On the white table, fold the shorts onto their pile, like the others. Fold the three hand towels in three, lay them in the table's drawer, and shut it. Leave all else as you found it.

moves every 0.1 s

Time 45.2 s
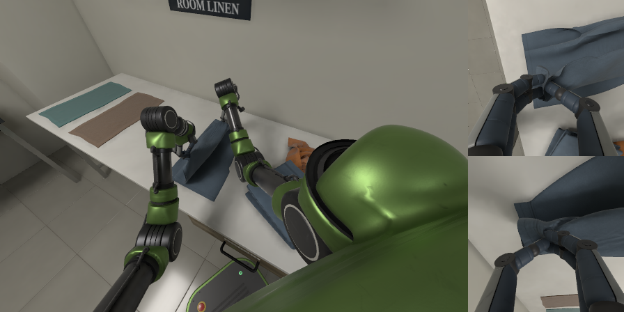C550 R496641433485599508453500412000t500497640i512506644m488509644e521622338 L457625359485599508564503577000t500507641i512491644m488491644e454625275 E465550

hold
hold
hold
hold
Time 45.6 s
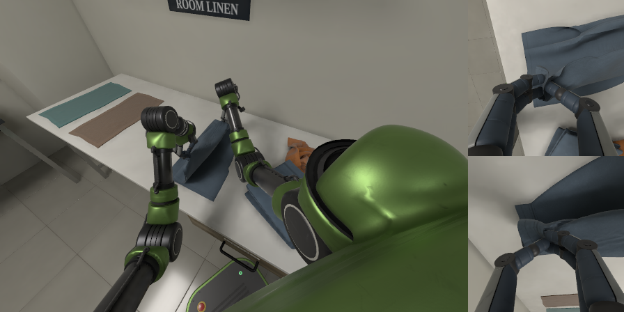C550 R496640433485598509453500412000t500497640i512506644m488509644e521622338 L457625359485598508564503577000t500507641i512491644m488491644e454626275 E465550

R499499499
hold
hold
hold
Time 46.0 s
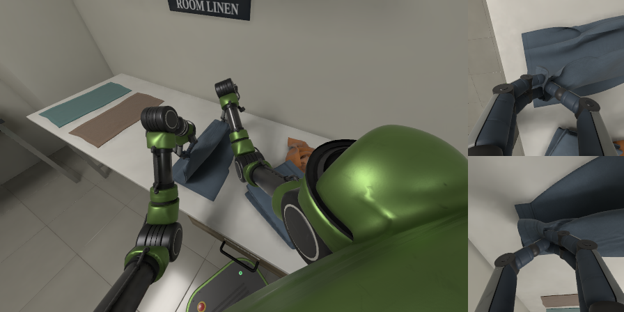C550 R496640433485598509453500412000t500497640i512506644m488509644e521622338 L457625359485599508564503577000t500507641i512491644m488491644e454626275 E465550

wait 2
L499500499
R500499499e500495499 Le499496497
Re501491497 L500500498e499493495
Re501486496 L500500498e499489492
R500500498e502484495 Le500487490
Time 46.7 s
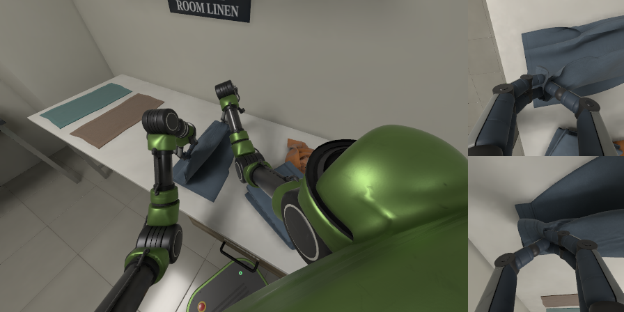C550 R496643433485598508453500412000t500497640i512506644m488509644e521623337 L457628359485599508564503577000t500507641i512491644m488491644e454627274 E465550

Re502482494 Le499486490
R500499498e502482494 Le499485490
Re501482495 L500499498e499485491
Re501483496 Le499486492
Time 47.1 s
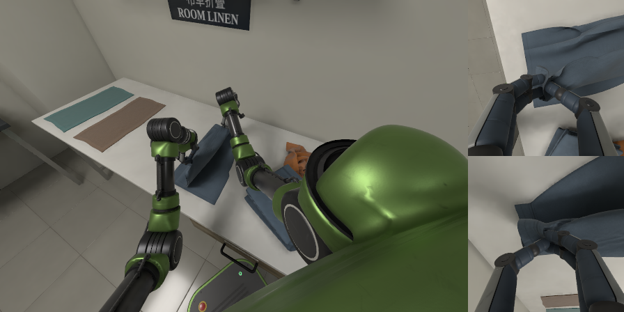C550 R496651433485598508453500412000t500497640i512506644m488509644e522625335 L457635359485599508564503577000t500507641i512491644m488491644e454630270 E465550

hold
Re500491499 L500498499e499492497
hold
hold
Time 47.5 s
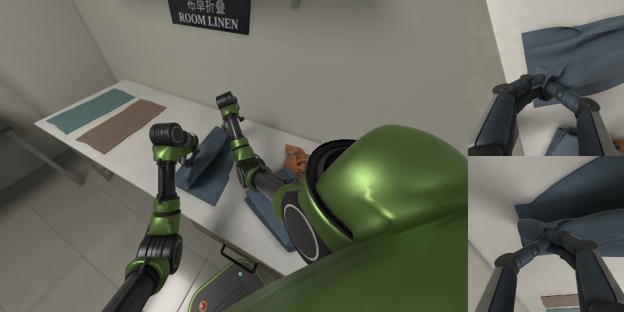C550 R496655433485598508453500412000t500497640i512506644m488509644e522626334 L457639359485599508564503577000t500507641i512491644m488491644e454632269 E465550

hold
hold
R499498499501500502500 L501501497501501501500
R499499499503500504500 L503503496501501503500
R500501499505500508500 L506506494502502505500
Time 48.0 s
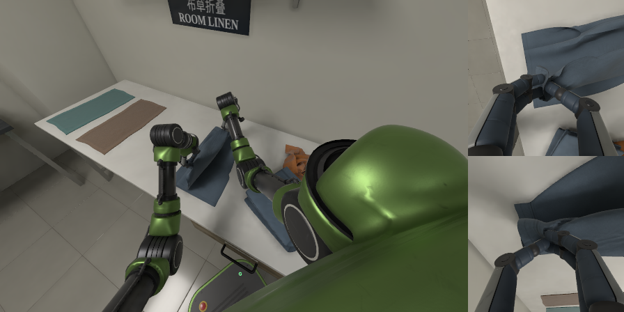C550 R496655433483598509453500412000t500497640i512506644m488509644e523627334 L457640359484598509564504577000t500507641i512491644m488491644e454632268 E465550

R500502500506500511500 L509509492502503507500
R500504500508500515500 L512511490503504509500
R499505501509500517500 L514514489504504511500
R499506500510500518500 L515515489504505512500
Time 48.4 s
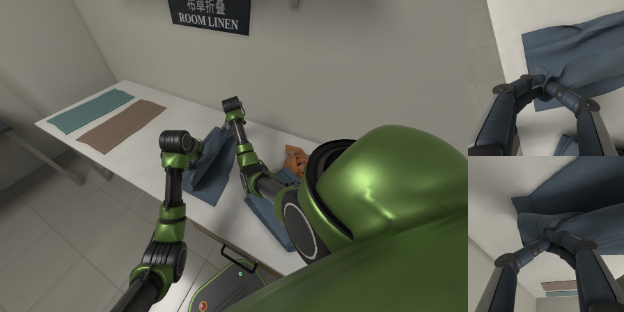C550 R495657434470594516453500412000t500497640i512506644m488509644e526632330 L460644357476596512566507575000t500507641i512491644m488491644e457636264 E465550

R499505501510500519500 L514516488504505512500
R498505501510500519500 L514516488504505512500
R498506501510500519500 L515517488504505512500
R498506501511500519500 L515517488504505512500
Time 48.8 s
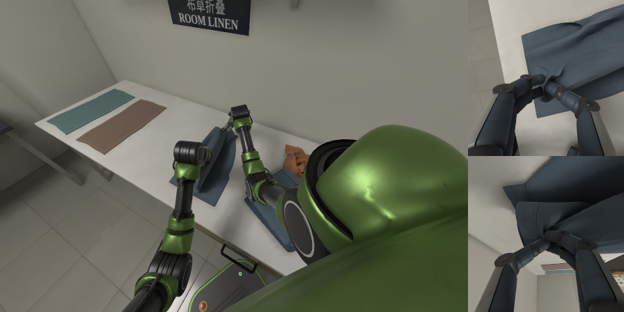C550 R494659435452584525453500412000t500497640i512506644m488509644e531637324 L464649354464592517569513571000t500507641i512491644m488491644e461640258 E465550

R498506501511500519500 L515517488504505512500
R499506501511500520500 L515517488504505512500
R499507501510500519500 L515516488504505512500
R499506501510500518500 L514515489504505511500
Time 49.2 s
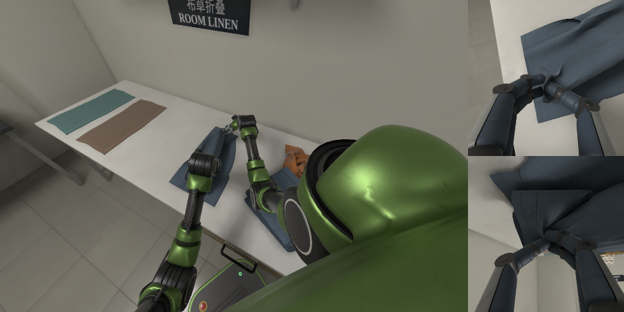C550 R493661436436569534453500412000t500497640i512506644m488509645e535642318 L469654351454586523570519568000t500507641i512491645m488491644e464644251 E465550

R499505501509500516500 L512513490503504510500
R499504500507500513500 L509511492503503508500
R500502500505500510500 L507508493502503506500
R500501500 L505505495501502504500
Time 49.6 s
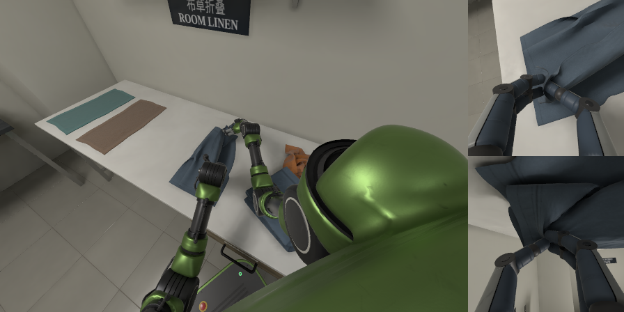C550 R493662436426556539453500412000t500497640i512507644m488509645e537644314 L472658349447580528571524566000t500507641i512491645m488492644e466646246 E465550

R500500500502500503500
hold
L500500498
hold
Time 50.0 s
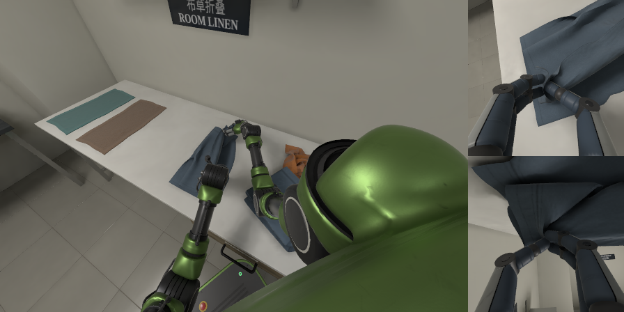C550 R493662437425553540453500412000t500497640i512507644m488509645e538645314 L473659348446579529571525566000t500507641i512491645m488492644e466646246 E465550

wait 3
R498497499 L497496500
R496494500 L494492502
R493491501 L490486505
R490488503500500499500 L486481507501499500500
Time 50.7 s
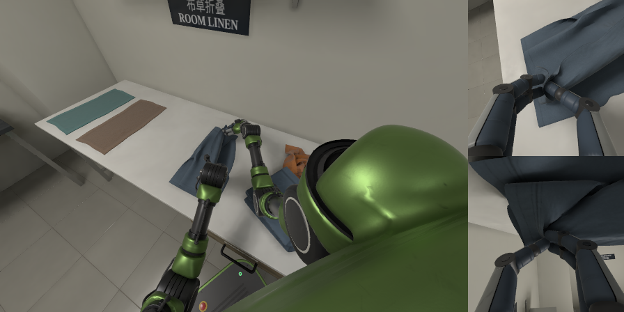C550 R492661437425553540453500412000t500497640i512507644m488509645e537645314 L471657349446579529571525566000t500507641i512491645m488492644e466646247 E465550

R488485504 L482476509
R486483505499500498500 L479473511501499500500
R485482505 L477472513501499499500
R483481506499500498500 L475471514
